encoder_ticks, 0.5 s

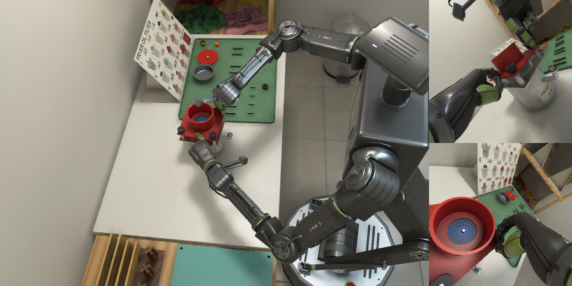R joints 85 20 -99 82 55 -99 121, 562 -143 922, -1 0 -100, 53 -85 0, 19, tips 11 30 124, 24 62 125, 7 65 125, -10 43 56, -22 42 51. L joints 32 23 -41 85 59 -25 -23, 591 30 875, 41 -40 -82, -59 56 -58, 0, tips 33 -78 95, 29 -110 121, 5 -40 64, -10 -38 58, -22 -37 55. Torso joints 447. Base. Camera 199 757 2087, 24 -52 -82, -95 -29 -9
3014,2274,926,2980,2678,922,3430,19,11,30,124,24,62,125,7,65,125,-10,43,56,-22,42,51,2408,2313,1585,3010,2720,1758,1786,0,33,-78,95,29,-110,121,5,-40,64,-10,-38,58,-22,-37,55,447,0,0,2048

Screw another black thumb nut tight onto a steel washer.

3016,2284,924,2994,2671,935,3409,24,11,26,124,24,66,125,6,69,125,-10,44,56,-21,41,51,2407,2312,1585,3007,2714,1752,1789,0,33,-78,95,29,-102,124,5,-40,64,-10,-38,58,-22,-38,55,447,0,0,2048
